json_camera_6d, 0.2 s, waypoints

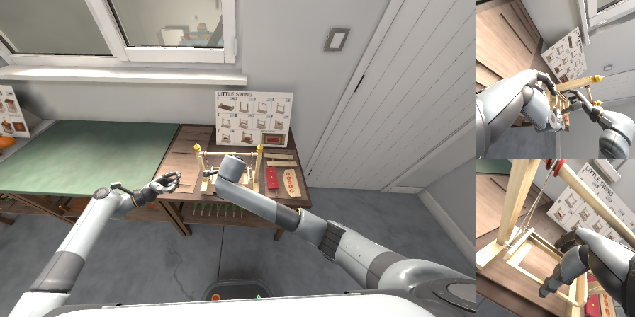R -35 69 706, -1 63 78, 0 -78 63, 78, tips 17 -7 124, 27 87 125, 6 87 124, -14 42 56. L -228 91 613, 99 -8 -14, -8 46 -88, 17, tips 17 -23 107, 26 -69 109, 6 -44 74, -13 -41 66. Base. Camera 1417, 0 -67 -74
{"right": {"position": [-0.035, 0.069, 0.706], "rotation": [-1.000, -0.006, -0.002, 0.004, -0.776, 0.630], "gripper": 0.078, "thumb": [0.017, -0.007, 0.124], "index": [0.027, 0.087, 0.125], "middle": [0.006, 0.087, 0.124], "ring": [-0.014, 0.042, 0.056]}, "left": {"position": [-0.228, 0.091, 0.613], "rotation": [-0.138, -0.883, -0.449, -0.085, 0.463, -0.883], "gripper": 0.017, "thumb": [0.017, -0.023, 0.107], "index": [0.026, -0.069, 0.109], "middle": [0.006, -0.044, 0.074], "ring": [-0.013, -0.041, 0.066]}, "base": [0.000, 0.000, 0.000]}

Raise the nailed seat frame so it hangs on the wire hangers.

{"right": {"position": [-0.035, 0.073, 0.711], "rotation": [-1.000, -0.006, -0.006, 0.001, -0.779, 0.627], "gripper": 0.063, "thumb": [0.017, 0.008, 0.127], "index": [0.026, 0.079, 0.125], "middle": [0.006, 0.078, 0.123], "ring": [-0.013, 0.043, 0.056]}, "left": {"position": [-0.228, 0.090, 0.612], "rotation": [-0.137, -0.882, -0.450, -0.083, 0.463, -0.882], "gripper": 0.017, "thumb": [0.017, -0.023, 0.107], "index": [0.026, -0.069, 0.109], "middle": [0.006, -0.044, 0.074], "ring": [-0.013, -0.041, 0.066]}, "base": [-0.001, 0.000, 0.000]}
